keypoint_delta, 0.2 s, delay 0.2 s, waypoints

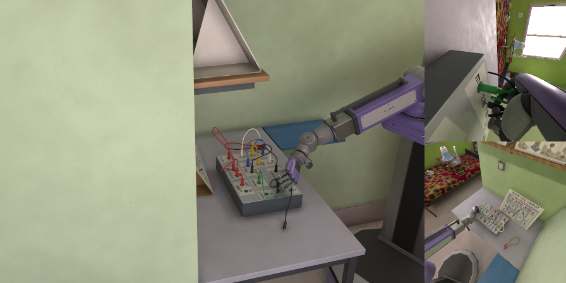R 248 1038 1573, -79 60 -9, 11 -1 -99, 0, tips 15 39 104, 19 58 103, 7 32 70, -8 28 64, -17 31 56. Base. Camera 1928, 0 47 88, 100 0 0

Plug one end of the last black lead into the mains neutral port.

R502509499500500502500500502t505518487i504485490m500500500r500500499l501500501 B500500500
